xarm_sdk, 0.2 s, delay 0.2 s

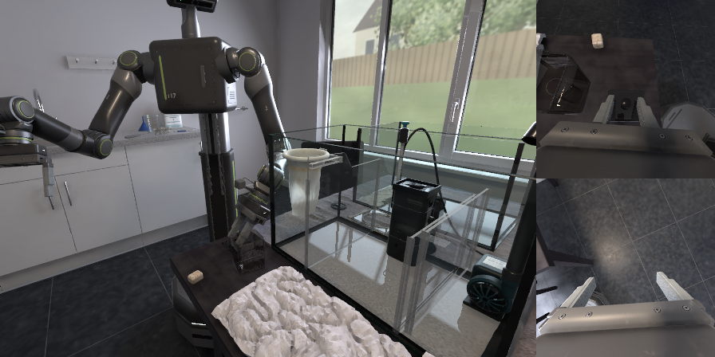R 632 -238 964, 33 14 -93, 44 -90 2, 110. L 473 250 780, 41 -46 -79, -75 -66 0, 41. Camera 1115 453 1177, -94 -15 -31, -15 99 -3
right.set_servo_cartesian([632.4, -237.9, 964.2, 179.1, -21.0, 26.4])
right.set_gripper_position(850)
left.set_servo_cartesian([472.8, 250.0, 780.3, -179.8, -38.0, -49.0])
left.set_gripper_position(313)

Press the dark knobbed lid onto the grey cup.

right.set_servo_cartesian([632.3, -237.9, 964.0, 179.1, -21.1, 26.4])
left.set_servo_cartesian([474.2, 247.9, 775.3, -179.7, -37.9, -49.0])
left.set_gripper_position(4)
